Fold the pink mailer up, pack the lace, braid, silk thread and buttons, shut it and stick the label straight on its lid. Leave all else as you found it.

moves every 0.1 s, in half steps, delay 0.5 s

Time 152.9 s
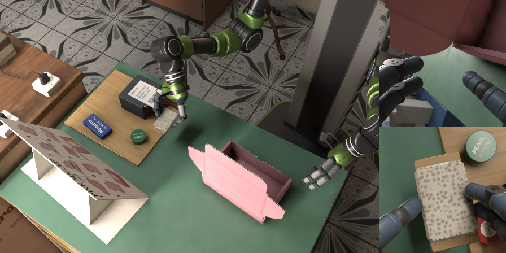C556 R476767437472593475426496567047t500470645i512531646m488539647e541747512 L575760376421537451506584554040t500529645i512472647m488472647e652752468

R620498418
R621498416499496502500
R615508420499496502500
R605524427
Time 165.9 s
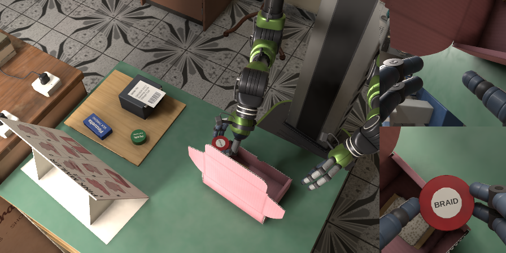C556 R518768412455589494477495597049t500470645i512535647m488536646e560750509 L576760376421537451506584554040t500529645i512472647m488472647e652752468

hold
hold
hold
hold
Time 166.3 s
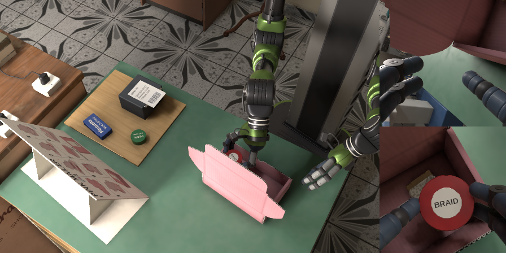C556 R527770400458589486454493589049t500470645i512535647m488536646e560748503 L576760376421537451506584554040t500529645i512472647m488472647e652752468

hold
R501526503
R501554503
R501572503
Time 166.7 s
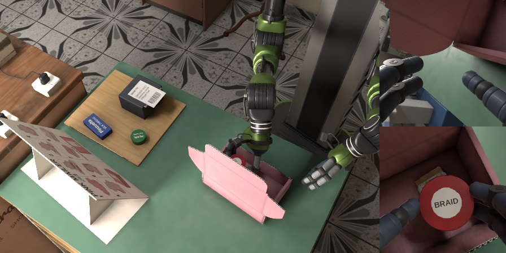C556 R529772398459590483450493586049t500470645i512535647m488536646e560748503 L576760376421537451506584554040t500529645i512472647m488472647e652752468

R501568503
R501556503
R501544503
R501528503
hold
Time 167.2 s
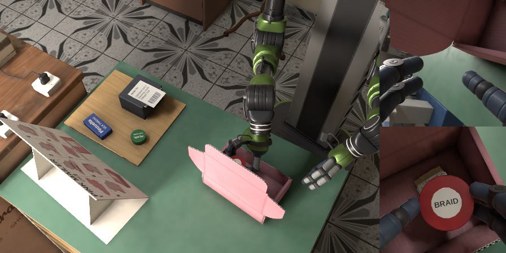C556 R529775398459590483450493586049t500470645i512535647m488536646e560749504 L576760376421537451506584554040t500529645i512472647m488472647e652752468

hold
hold
hold
Rt500506499i500491499m500498500
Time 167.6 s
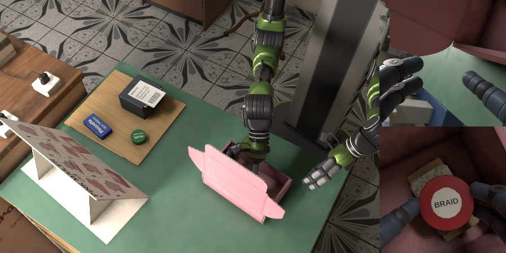C556 R529785399459590483450493586049t500470645i512535647m488536646e561749506 L576760376421537451506584554040t500529645i512472647m488472647e652752468

Rt500499500i500499500m500499500
Rt500498500i500501500m500501500
Rt500498500i500503500m500503500
Rt500497500i500504500m500505500
Rt500490500i500508500m500508500
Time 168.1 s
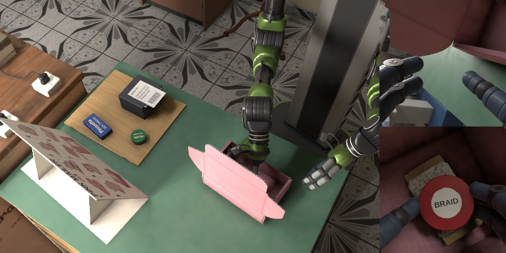C556 R529787399459590483450493586049t500470645i512535647m488536646e561749507 L576760376421537451506584554040t500529645i512472647m488472647e652752468

Rt500490500i500506499m500506500
Ri500503499m500502500
Rt500496500
Rt500498501
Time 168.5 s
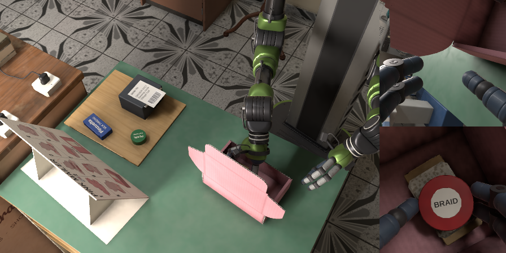C556 R529787399459590483450493586053t500467645i512537647m488537646e561749507 L576760376421537451506584554040t500529645i512472647m488472647e652752468

hold
hold
R499488502
R499468502
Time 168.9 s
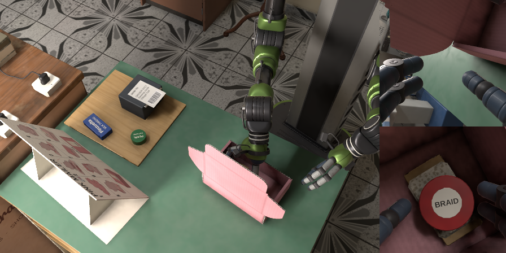C556 R529787399459590483450493586069t500458645i512543647m488544646e561749507 L576760376421537451506584554040t500529645i512472647m488472647e652752468

R499434502500502500500
R496400505500504500500
R481392518499512497500
R455406537499526493500
R432436553498538490500
R419464562497548488500
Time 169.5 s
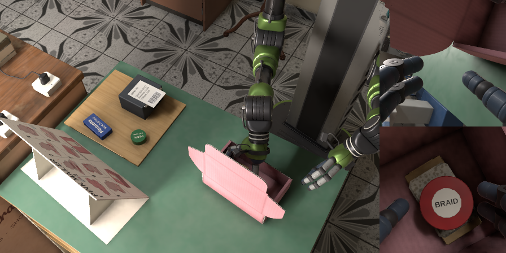C556 R529785399459590483450493586071t500456646i512543646m488544646e561749506 L576760376421537451506584554040t500529645i512472647m488472647e652752468

R415484567497550488500
R413492566495552487500
R410494567497550488500
R409494566496550489500
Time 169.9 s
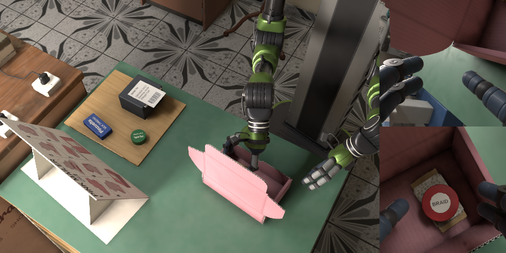C556 R526770400459590485455495589070t500456646i512543646m488544646e559749504 L576760376421537451506584554040t500529645i512472647m488472647e652752468

R400496567496550489500
R389496566496548489500
R377496563496544489500
R368496559497538492500
